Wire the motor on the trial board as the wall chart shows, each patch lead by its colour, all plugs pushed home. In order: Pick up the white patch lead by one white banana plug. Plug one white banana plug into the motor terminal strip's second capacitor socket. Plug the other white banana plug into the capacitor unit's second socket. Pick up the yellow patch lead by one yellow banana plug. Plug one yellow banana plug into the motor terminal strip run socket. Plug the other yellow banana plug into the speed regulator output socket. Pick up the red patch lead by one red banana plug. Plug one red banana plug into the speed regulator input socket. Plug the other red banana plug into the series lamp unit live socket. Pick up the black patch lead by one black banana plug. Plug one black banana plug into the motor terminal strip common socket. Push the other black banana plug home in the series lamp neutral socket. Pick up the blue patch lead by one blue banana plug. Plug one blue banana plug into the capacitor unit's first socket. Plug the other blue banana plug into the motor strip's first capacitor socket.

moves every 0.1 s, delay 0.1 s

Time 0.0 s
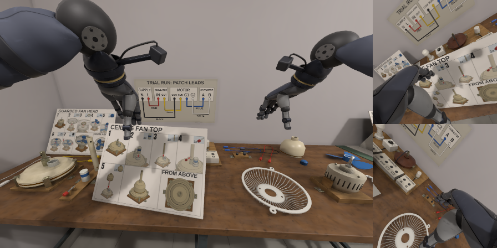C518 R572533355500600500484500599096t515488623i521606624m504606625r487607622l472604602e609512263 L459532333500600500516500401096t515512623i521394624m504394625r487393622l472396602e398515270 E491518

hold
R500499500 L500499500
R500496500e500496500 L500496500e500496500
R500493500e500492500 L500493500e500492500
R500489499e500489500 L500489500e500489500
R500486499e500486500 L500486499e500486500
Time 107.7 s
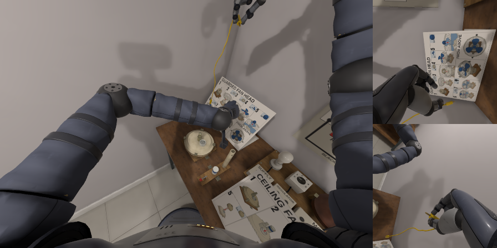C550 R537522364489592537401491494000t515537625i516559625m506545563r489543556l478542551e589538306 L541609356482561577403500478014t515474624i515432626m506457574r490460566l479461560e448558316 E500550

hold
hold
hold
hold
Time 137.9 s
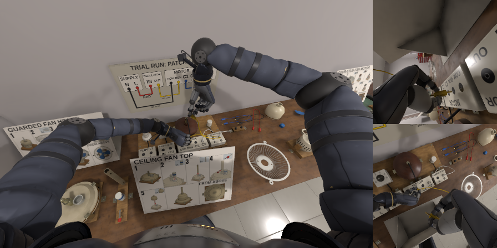C550 R503592337457579455563561547000t515538624i516560625m506545563r489543556l478542551e579548311 L501658347567562540444507582002t515467624i516445626m506455562r490457556l478458551e411582306 E500550

R500500499 L501502500498500504500
L501503500498500503500e507494505
L500504500
L500504500
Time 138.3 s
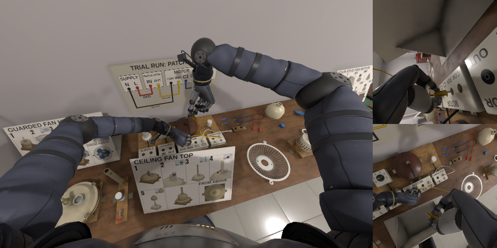C550 R503592337457579455563561547000t515538624i516560625m506545563r489543556l478542551e579549312 L502659347565566539444507582002t515467624i516445626m506455562r490457556l478458551e413580307 E500550

L500503499
Lt504482494
hold
L500502500
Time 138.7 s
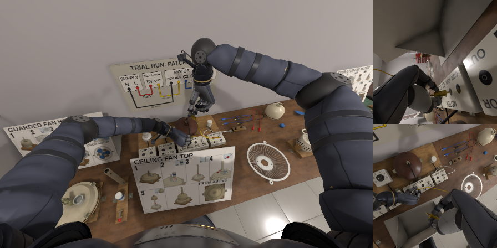C550 R503592337457579455563561547000t515538624i516560625m506545563r489543556l478542551e580549312 L502660347565566539444507582002t514467624i516445626m506455562r490457556l478458551e413580308 E500550

hold
hold
Lt505480493i504521491
L499504501t506468486i506531483m500500501r500500501
L498508502t508461480i509538476
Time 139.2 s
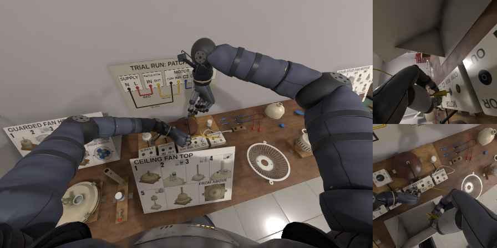C550 R503592337457579455563561547000t515538624i516560625m506545563r489543556l478542551e580549312 L502660347565566539444507582002t514467624i516445626m506455562r490457556l478458551e413580308 E500550

L498509502
L498508503t507462481i509539476r500500499
L499507503499500500500m500500499
L500508503
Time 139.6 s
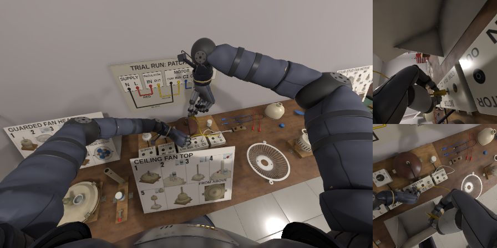C550 R503592337457579455563561547000t515538624i516560625m506545563r489543556l478542551e580549312 L501661348565565539444507582000t515465623i516444626m506455563r490457556l478458551e414582308 E500550

L500508502499500500500t507465482
L499507501
L498507500
L496508500499500500500i509542474
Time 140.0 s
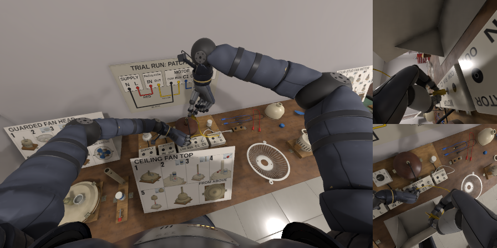C550 R503592337457579456563561547000t515538624i516560625m506545563r489543556l478542551e580549312 L501662348566565538444509582000t514463623i516443626m506455563r490457556l478459551e415583308 E500550

L496508501498500500500
L497507503
L499506504499500500500
L500507505499499500500t507467483i509542474
